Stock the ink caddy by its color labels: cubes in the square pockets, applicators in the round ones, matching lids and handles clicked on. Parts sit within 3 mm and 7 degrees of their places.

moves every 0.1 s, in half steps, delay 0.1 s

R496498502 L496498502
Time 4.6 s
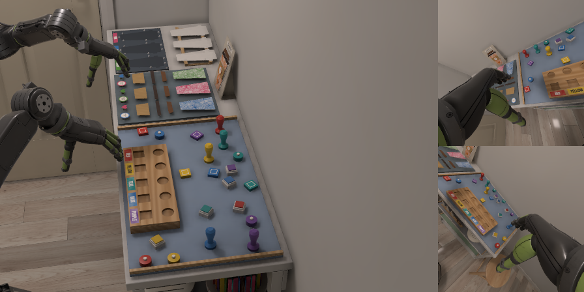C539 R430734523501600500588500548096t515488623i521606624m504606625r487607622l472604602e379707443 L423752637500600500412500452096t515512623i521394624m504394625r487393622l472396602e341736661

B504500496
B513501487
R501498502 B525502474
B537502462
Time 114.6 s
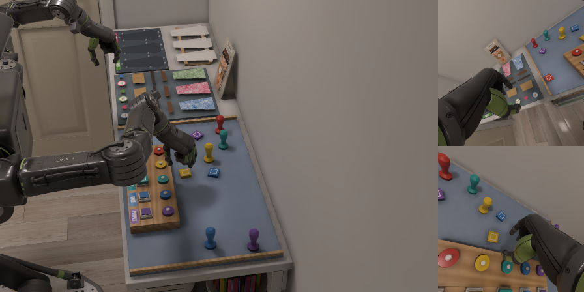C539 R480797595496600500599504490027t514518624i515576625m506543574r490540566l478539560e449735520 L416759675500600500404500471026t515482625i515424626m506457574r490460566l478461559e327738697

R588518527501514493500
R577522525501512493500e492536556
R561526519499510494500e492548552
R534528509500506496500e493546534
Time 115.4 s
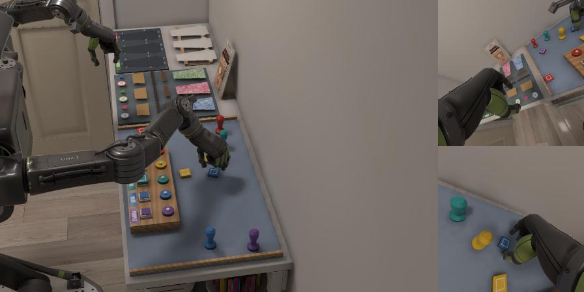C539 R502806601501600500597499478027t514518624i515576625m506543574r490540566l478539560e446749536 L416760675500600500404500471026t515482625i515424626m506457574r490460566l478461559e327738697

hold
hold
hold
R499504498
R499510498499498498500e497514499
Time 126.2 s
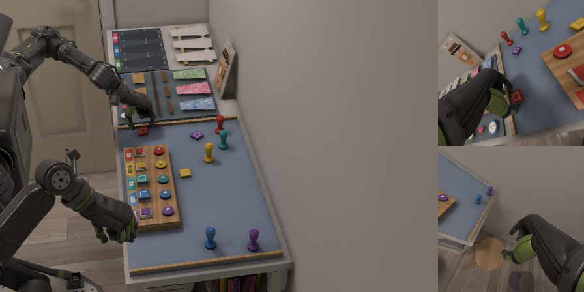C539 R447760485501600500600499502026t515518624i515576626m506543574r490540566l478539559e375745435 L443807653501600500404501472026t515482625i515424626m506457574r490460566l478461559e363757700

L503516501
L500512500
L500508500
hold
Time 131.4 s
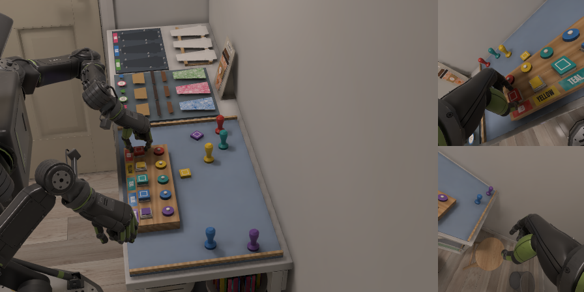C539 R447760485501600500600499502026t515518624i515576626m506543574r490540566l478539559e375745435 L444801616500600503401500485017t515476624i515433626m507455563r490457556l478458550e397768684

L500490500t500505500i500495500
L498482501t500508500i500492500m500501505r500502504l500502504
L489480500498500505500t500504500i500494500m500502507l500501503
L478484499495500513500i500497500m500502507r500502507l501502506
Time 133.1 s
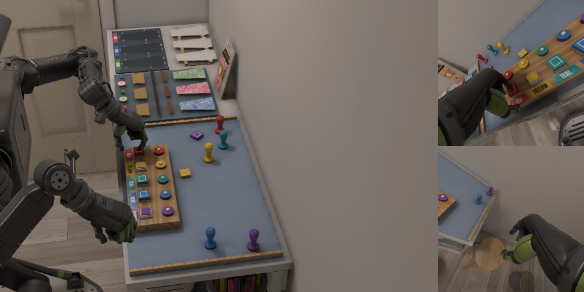C539 R447760485501600500600499502026t515518624i515576626m506543574r490540566l478539559e375745435 L439799615495600498401495484025t514482625i515428624m507457574r490460566l479461559e396767685

L494512501
L496492502499500513500i502492503
L504484505
L516484511500494504500i501497500
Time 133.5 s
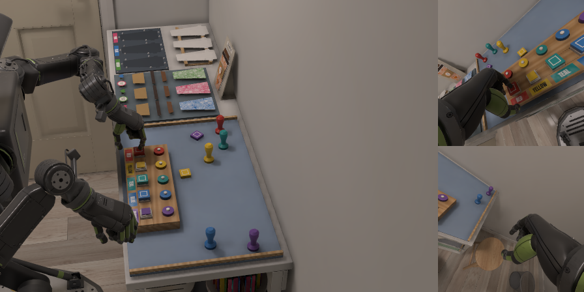C539 R447760485501600500600499502026t515518624i515576626m506543574r490540566l478539559e375745435 L438797615491600498402491484028t514482625i516421627m507457574r490460566l479461559e397766684

L532490523500488500500i499503499
L548496534501480497500i498505499
L563502544503474497500i499504499
L575508550502470495500
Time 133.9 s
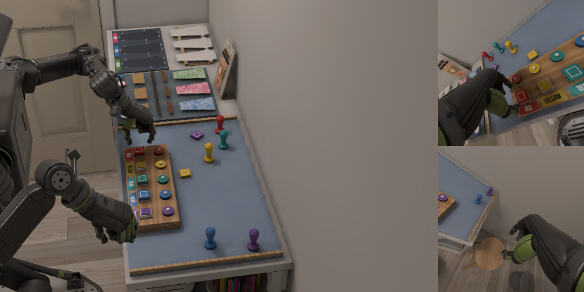C539 R447760485501600500600499502026t515518624i515576626m506543574r490540566l478539559e375745435 L447796621491600497404491473027t514482625i515424626m507457574r490460566l479461559e398765684

L577510551502470495500
L577510551502470495500e515496489
L577510551504468494500e519494487
L575510552503468492500
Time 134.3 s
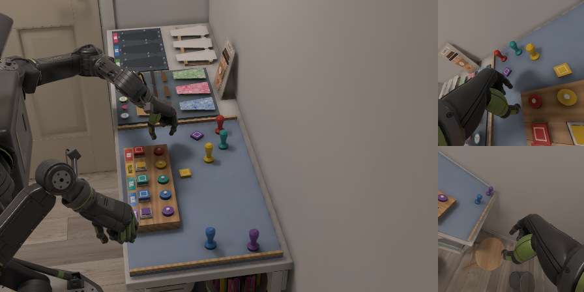C539 R447760485501600500600499502026t515518624i515576626m506543574r490540566l478539559e375745435 L464798632495600497413494451026t514482625i515425626m507457574r490460566l479461559e400765683

L575514552503468492500
L575516550504470494500
L567518543502474495500
L555518535502478495500
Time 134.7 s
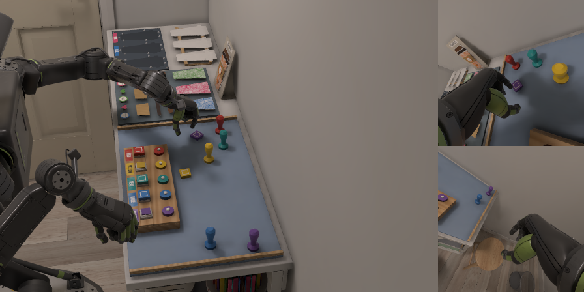C539 R447760485501600500600499502026t515518624i515576626m506543574r490540566l478539559e375745435 L481802643499600499426498433026t514482625i515425626m507457574r490460566l479461559e405765678

L535518524502486495500
L516516512501492497500
L504512505
L501504502
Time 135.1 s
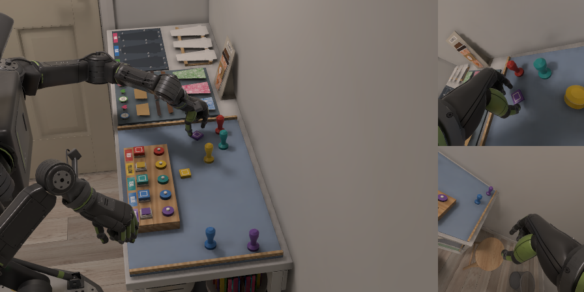C539 R447760485501600500600499502026t515518624i515576626m506543574r490540566l478539559e375745435 L488806647500600499433500426026t514482625i515425626m507457574r490460566l479461559e408767674

L499500503
hold
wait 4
L496496502
hold
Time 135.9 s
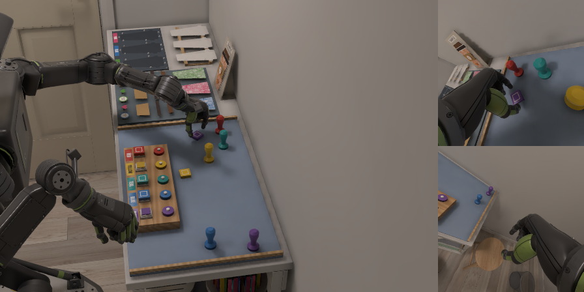C539 R447760485501600500600499502026t515518624i515576626m506543574r490540566l478539559e375745435 L488806648501600500433500426026t514482625i515425626m507457574r490460566l479461559e408767674

L498496501
hold
hold
L498504501501502497500
L499510503501504497500
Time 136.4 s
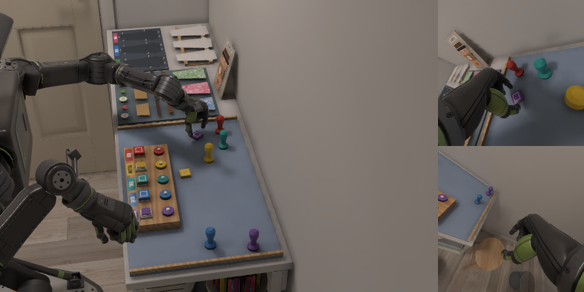C539 R447760485501600500600499502026t515518624i515576626m506543574r490540566l478539559e375745435 L488806647501600500433500426026t514482625i515425626m507457574r490460566l479461559e408767674

L499516503
L499516503500502500500
L498512501
L496508502
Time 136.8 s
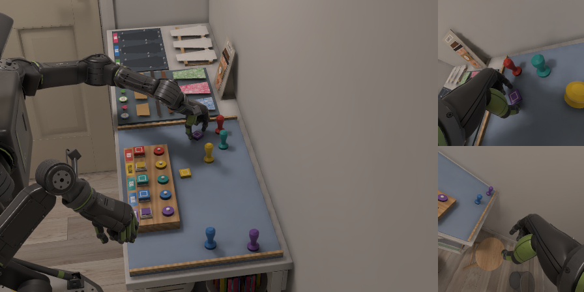C539 R447760485501600500600499502026t515518624i515576626m506543574r490540566l478539559e375745435 L488809648502600500431501427026t514482625i515425626m507457574r490460566l479461559e407769675

hold
hold
hold
Lt501488500i500513500
hold
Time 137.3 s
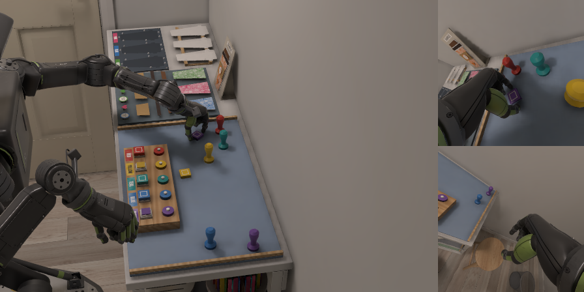C539 R447760485501600500600499502026t515518624i515576626m506543574r490540566l478539559e375745435 L488810648502600500431501427026t514482625i515425626m507457574r490460566l479461559e407769675

Lt500488500i500512500
Lt500498499i500505498
Lt500492498i501510497m500500498r500500499l500500499
Lt501487496i502515495m500500497r500500497l500500497
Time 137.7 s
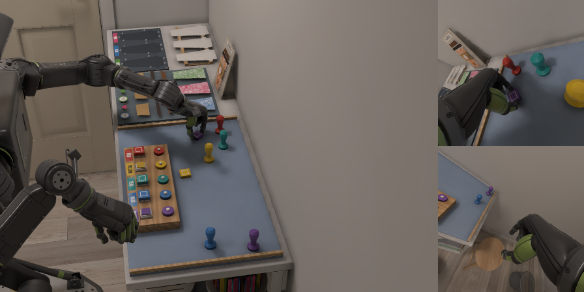C539 R447760485501600500600499502026t515518624i515576626m506543574r490540566l478539559e375745435 L488810648502600500431501427016t515476625i515433627m507457574r490460566l479461559e407769675

L498492501t502483496i503515496m500500497e504492500
L498480501t502483495i503516495m500500497r500500497l501500497e505484502
L497466493m500500497r500500497
L491458480500504500500t501484496m500500497l501499498
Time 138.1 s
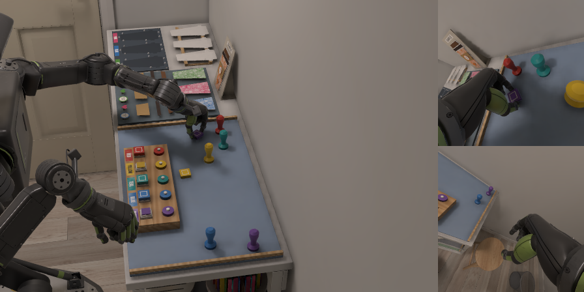C539 R447760485501600500600499502026t515518624i515576626m506543574r490540566l478539559e375745435 L488808648502600500431501427015t515475624i516434626m507457570r490460562l479461556e408767675

L483462455500510500500m500500497r500500497l500500498
L473474429500516500500
L467484410500518500500m500500497r500499497l500500498
L464488404500518500500
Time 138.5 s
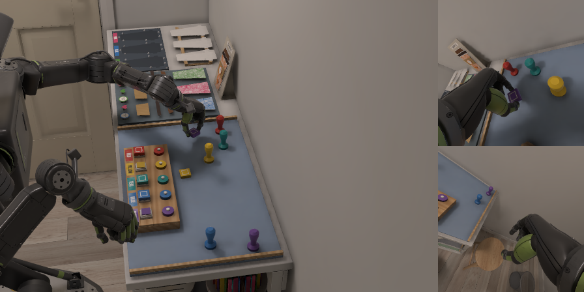C539 R447760485501600500600499502026t515518624i515576626m506543574r490540566l478539559e375745435 L484801638502600500426501432015t515476624i516434626m507456567r490460559l479460554e409766673

L465490406498518501500t502484496m500500497l500499498e524500470
L465490406499520503500
L465488406501520502500m500499498r499499499l500499499
L463490407500518500500
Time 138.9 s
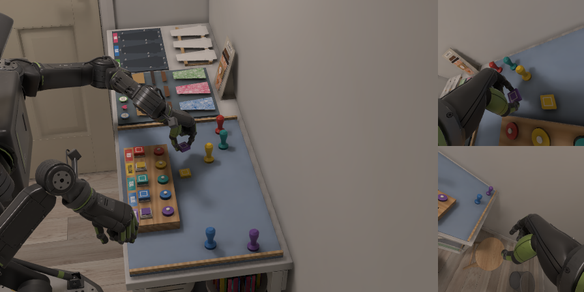C539 R447760485501600500600499502026t515518624i515576626m506543574r490540566l478539559e375745435 L477799616501600500418501443015t515476624i516434626m507456564r491459557l479459552e415766666

L465490406498518501500e529496452
L465490406498520501500m500499500r500499499l500499499e532476453
L465488406500520500500e536448453
L465490406500520500500e537436449
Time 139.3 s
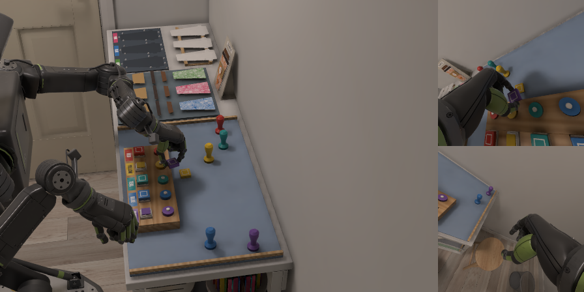C539 R447760485501600500600499502026t515518624i515576626m506543574r490540566l478539559e375745435 L470797595501600500410501456016t515476624i516434626m507455563r490458556l478459551e422765656

L466490408498518501500e532434444
L464490409498518501500e527438438
L466490408500520500500e522456431
L465492406500520500500e517480425
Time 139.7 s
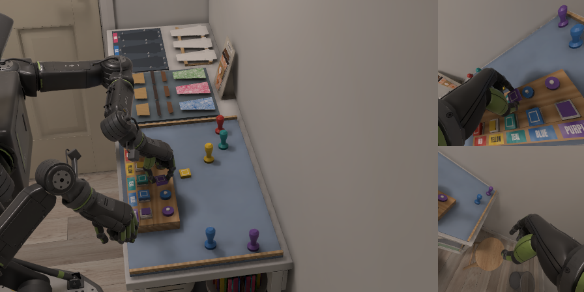C539 R447760485501600500600499502026t515518624i515576626m506543574r490540566l478539559e375745435 L463795574501600500405501469016t515476624i516434626m507455563r490458556l478458551e429751644

L468494412498518501500e511498425
L471494423498516501500e508480438
L479502446498510501500e504474450
L489512474500504500500e501492473
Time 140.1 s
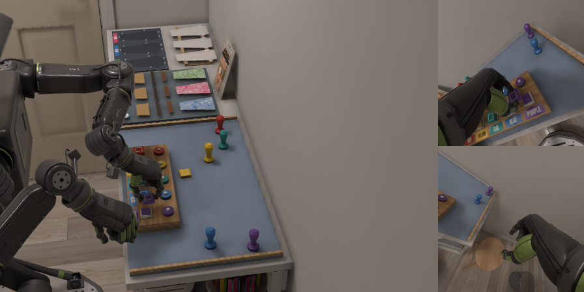C539 R447760485501600500600499502026t515518624i515576626m506543574r490540566l478539559e375745435 L456794554501600500401501483016t515476624i516434626m507455563r490458556l478458551e432747628

L495514493
hold
L499504503
hold
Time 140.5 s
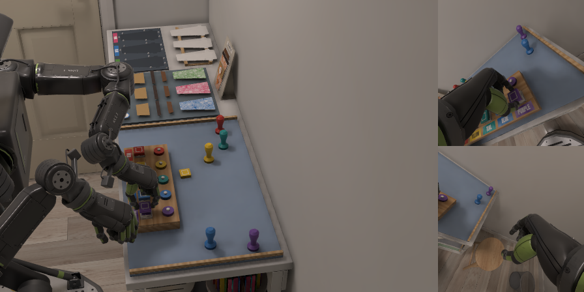C539 R447760485501600500600499502026t515518624i515576626m506543574r490540566l478539559e376745435 L454797551501600500401501485016t515476624i516434626m507455563r490458556l478458551e432746625

hold
hold
hold
L500502504499504498500
L500506504498506496500
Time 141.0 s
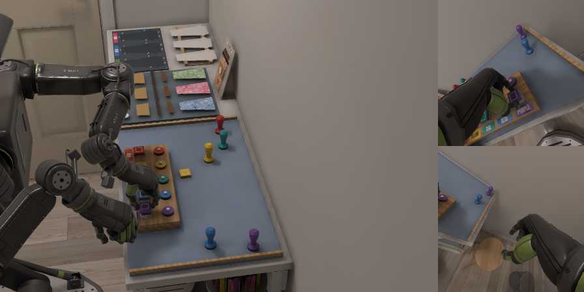C539 R447760485501600500600499502026t515518624i515576626m506543574r490540566l478539559e375745435 L454797551501600500401501485016t515476624i516434626m507455563r490458556l478458551e432746625

L499508503
L498510501499502498500
L499510503
L499508503
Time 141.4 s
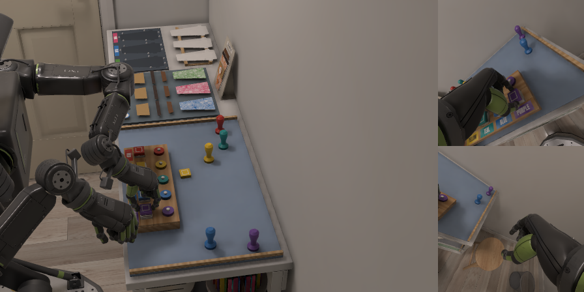C539 R447760485501600500600499502026t515518624i515576626m506543574r490540566l478539559e375745435 L455800551502600499401502488016t515476624i516434626m507455563r490458556l478458551e432747626

hold
L498502501
hold
hold
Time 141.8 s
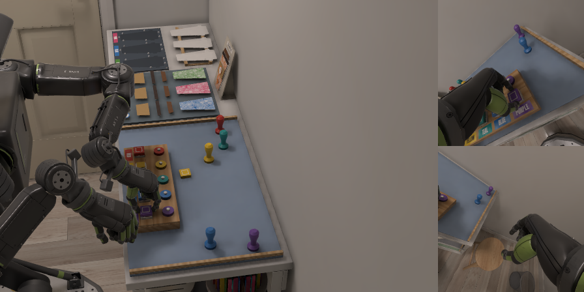C539 R447760485501600500600499502026t515518624i515576626m506543574r490540566l478539559e375745435 L455801551503600499401503488016t515476624i516434626m507455563r490458556l478458551e432748626

hold
L498498501t501492498i500508498
L498496501t499500500i500501500
Lt500502500i500498500
L499496503t500504500i501496500
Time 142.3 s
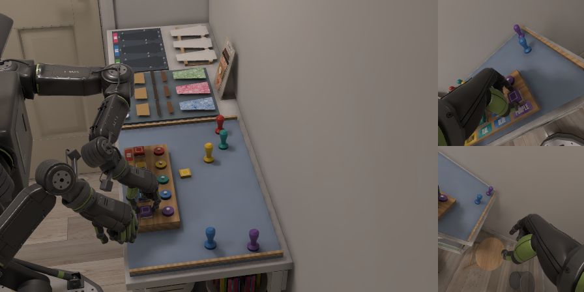C539 R447760485501600500600499502026t515518624i515576626m506543574r490540566l478539559e375745435 L455801551503600499401502488018t515477624i515433626m507455563r490458556l478458551e432748626

L499488503t500507500i500491500m500501503r500501502l500501501
L496482502501500502500t500505500m500501506r500503503l501503503
L487482499500500509500t500502500r500501506l500501504
L478484499498500514500i500499500m499500506r500501504l500501503
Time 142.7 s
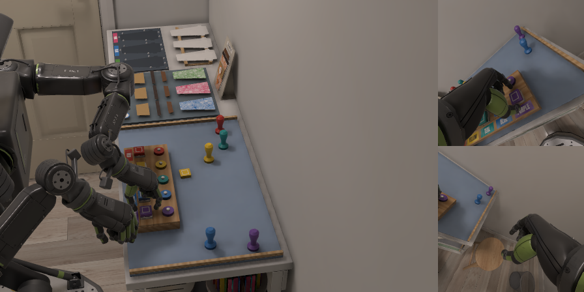C539 R447760485501600500600499502026t515518624i515576626m506543574r490540566l478539559e375745435 L453798551500600499401499488028t515483624i515424626m507456568r490460559l478460553e432747626

L472488497499500518500m499500505r500500503l501501506
L472494497499500518500m500501505r500500502
L482506499r500500502
L492518501r500500502
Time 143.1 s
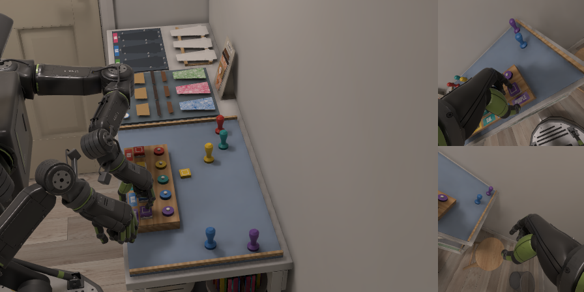C539 R447760485501600500600499502026t515518624i515576626m506543574r490540566l478539559e375745435 L448797550489599498401489488027t515483624i515424626m506457573r490460563l479461559e432748626

L496524502r500500502e499508494
L495530502r500500502e499508494
L495534502t500499500i500499500
L492538501
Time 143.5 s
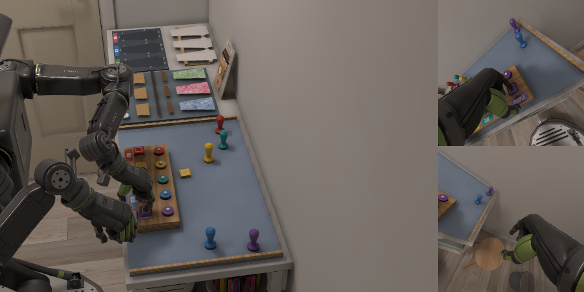C539 R447759485501600500600499502026t515518624i515576626m506543574r490540566l478539559e375745435 L449798550492600497401492488026t515483624i515426625m507457574r490460565l479461559e432748626

L492538501
L492536501502502510500i500497502
hold
Li501496503
L493532503i501495503
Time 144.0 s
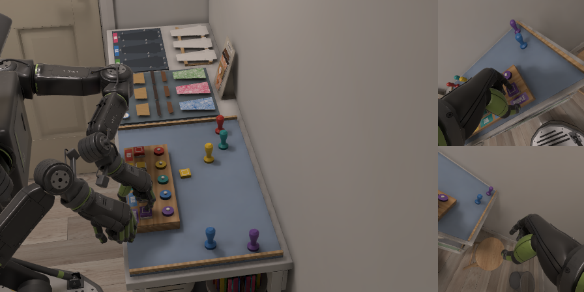C539 R447759485501600500600499502026t515518624i515576626m506543574r490540566l478539559e375745435 L449799550494600497401493488025t515482624i514427624m507457574r490460566l479461559e432748625

L493512503
L495492502i501494502
L501484506500504509500
L507482512500508504500i500499500
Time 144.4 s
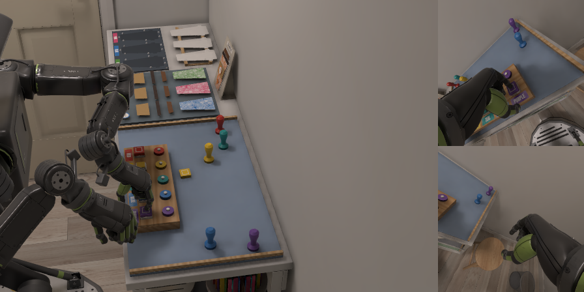C539 R447760485501600500600499502026t515518624i515576626m506543574r490540566l478539559e375745435 L448797550490599498401490489027t515482624i515422626m507457574r490460566l479461559e432748625

L510486522498514501500i500502499
L513492529497522499500i499503499
L519496538499530498500i500502499
L523498542499534498500
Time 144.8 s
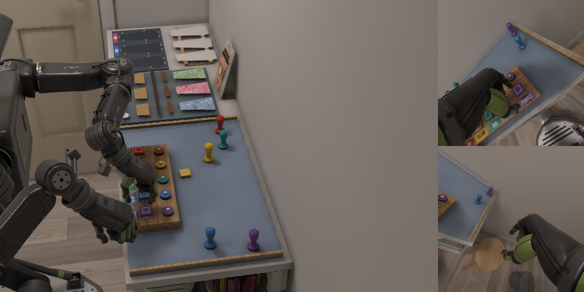C539 R447760485501600500600499502026t515518624i515576626m506543574r490540566l478539559e375745435 L451795555489599499401489502026t515482624i515424626m507457574r490460566l479461559e431747632

L526498543497536497500
L526498543497536497500
L524500544498536496500e481496561
L524500544498534496500
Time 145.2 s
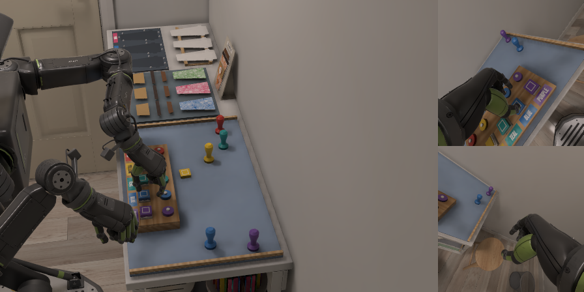C539 R447760485501600500600499502026t515518624i515576626m506543574r490540566l478539559e375745435 L457795564491600500405492529026t515482624i515425625m507457574r490460566l479461559e428747647

L524500544499534498500
L523502542497536499500
L524504544497536497500
L524502544498536496500
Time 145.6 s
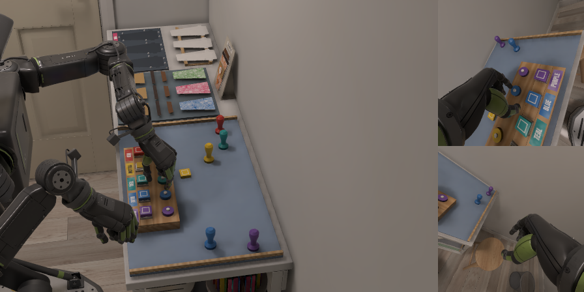C539 R447760485501600500600499502026t515518624i515576626m506543574r490540566l478539559e376745435 L462796573493600501416494553026t515482624i515425625m507457574r490460566l479461559e423748659

L524502544498536496500
L524504544497536497500
L525504546497536497500
L525504546498536496500
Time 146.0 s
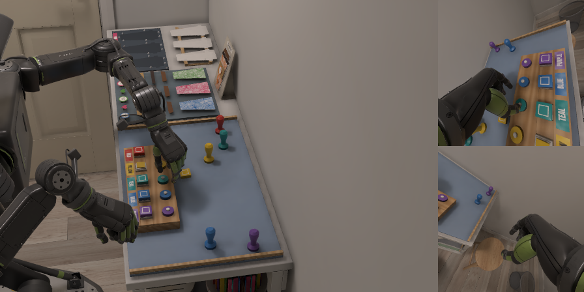C539 R447760485501600500600499502026t515518624i515576626m506543574r490540566l478539559e375745435 L468797583496600501433497574026t515482624i515425625m507457574r490460566l479461559e418750667

L524506544498536496500
L526508543498536496500
L524512544498536496500e498510501
L523514542498536496500
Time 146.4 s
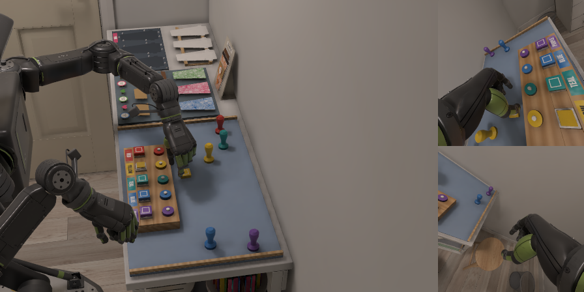C539 R447760485501600500600499502026t515518624i515576626m506543574r490540566l478539559e375745435 L474799592498600500455499589026t515482624i515425625m507457574r490460566l479461559e415753670

L520516539498532496500
L516520532498528496500
L511522521499518498500
L505524511502508499500
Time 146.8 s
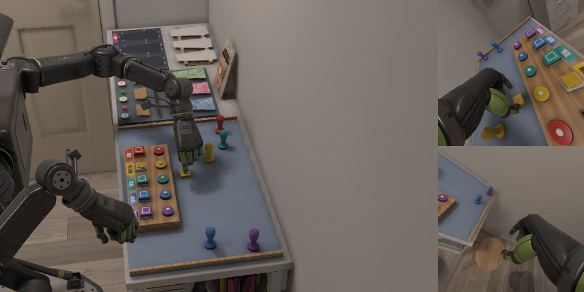C539 R447760485501600500600499502026t515518624i515576626m506543574r490540566l478539559e375745435 L479804600500600499477501597026t515482624i515425625m507457574r490460566l479461559e415758669

L500514504502504499500
L497506503
hold
hold
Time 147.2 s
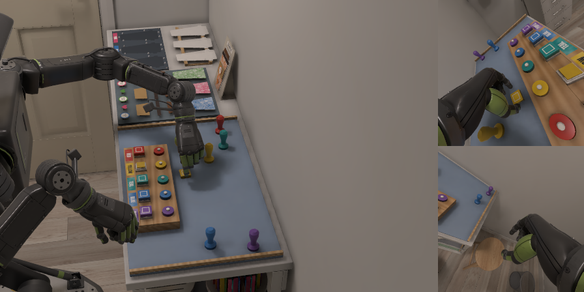C539 R447760485501600500600499502026t515518624i515576626m506543574r490540566l478539559e375745435 L479806601500600499479501598026t515482624i515425625m507457574r490460566l479461559e416759668

hold
L499504503498500501500
L498510501
L498514501
L498514501
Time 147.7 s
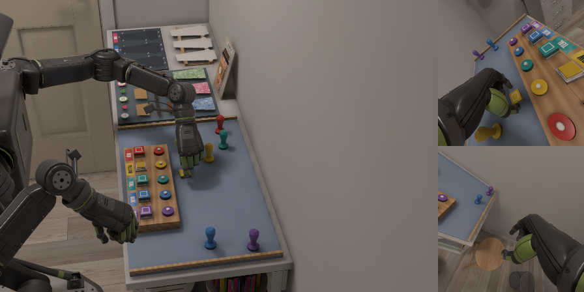C539 R447760485501600500600499502026t515518624i515576626m506543574r490540566l478539559e375745435 L479808601500600499479501598026t515482624i515425625m507457574r490460566l479461559e415760668

L498512501
L498506501
hold
hold
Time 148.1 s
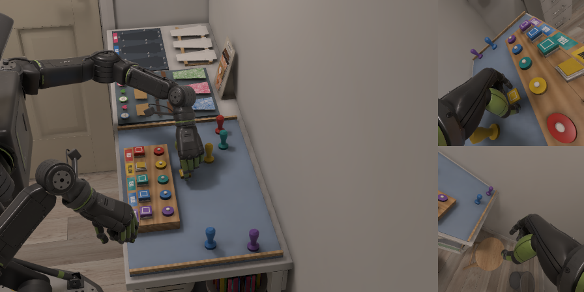C539 R447760485501600500600499502026t515518624i515576626m506543574r490540566l478539559e375745435 L479810601500600499479501598026t515482624i515425625m507457574r490460566l479461559e415761668

L499498503t501494500i500505500
Lt501488500i500511500
Lt500488500i500511500
Lt500493500i500508500
Lt500497499i501504499m500500499
